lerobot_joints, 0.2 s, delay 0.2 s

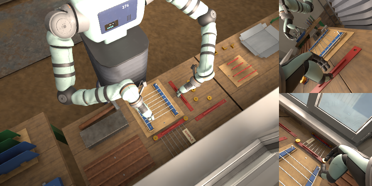R joints 37 32 -42 113 48 -94 92, 480 -68 129, 0 25 -97, 100 2 0, 4, tips 15 27 90, 15 52 92, 6 36 62. L joints 43 51 -56 87 113 -62 -49, 445 182 23, 0 -1 -100, 0 100 -1, 15, tips 13 -26 104, 20 -53 105, 5 -54 105. Torso joints 251. Base. Camera 709 -263 1001, -37 22 -90, 52 85 0
{"right_j1.pos": 37.4, "right_j2.pos": 31.7, "right_j3.pos": -41.6, "right_j4.pos": 112.7, "right_j5.pos": 48.4, "right_j6.pos": -93.7, "right_j7.pos": 91.8, "right_grip.pos": 5, "right_thumb_x.pos": 14.5, "right_thumb_y.pos": 27.4, "right_thumb_z.pos": 90.4, "right_index_x.pos": 14.8, "right_index_y.pos": 51.8, "right_index_z.pos": 92.0, "right_middle_x.pos": 5.6, "right_middle_y.pos": 36.4, "right_middle_z.pos": 61.8, "left_j1.pos": 42.6, "left_j2.pos": 51.3, "left_j3.pos": -56.0, "left_j4.pos": 86.5, "left_j5.pos": 113.2, "left_j6.pos": -61.9, "left_j7.pos": -49.3, "left_grip.pos": 18, "left_thumb_x.pos": 12.9, "left_thumb_y.pos": -25.7, "left_thumb_z.pos": 104.3, "left_index_x.pos": 19.9, "left_index_y.pos": -52.7, "left_index_z.pos": 105.2, "left_middle_x.pos": 5.5, "left_middle_y.pos": -53.6, "left_middle_z.pos": 105.1, "t1.pos": 251.1, "forward.pos": 0.0, "left.pos": 0.0, "turn_left.pos": 0.0}

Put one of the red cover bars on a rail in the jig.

{"right_j1.pos": 37.4, "right_j2.pos": 31.7, "right_j3.pos": -41.6, "right_j4.pos": 112.8, "right_j5.pos": 48.4, "right_j6.pos": -93.7, "right_j7.pos": 91.8, "right_grip.pos": 5, "right_thumb_x.pos": 14.7, "right_thumb_y.pos": 27.0, "right_thumb_z.pos": 90.4, "right_index_x.pos": 14.7, "right_index_y.pos": 51.7, "right_index_z.pos": 91.9, "right_middle_x.pos": 5.6, "right_middle_y.pos": 36.4, "right_middle_z.pos": 62.0, "left_j1.pos": 41.8, "left_j2.pos": 50.3, "left_j3.pos": -55.9, "left_j4.pos": 84.8, "left_j5.pos": 112.8, "left_j6.pos": -61.4, "left_j7.pos": -51.0, "left_grip.pos": 18, "left_thumb_x.pos": 12.9, "left_thumb_y.pos": -25.7, "left_thumb_z.pos": 104.4, "left_index_x.pos": 20.2, "left_index_y.pos": -52.6, "left_index_z.pos": 105.3, "left_middle_x.pos": 5.5, "left_middle_y.pos": -53.9, "left_middle_z.pos": 105.2, "t1.pos": 251.1, "forward.pos": 0.0, "left.pos": 0.0, "turn_left.pos": 0.0}
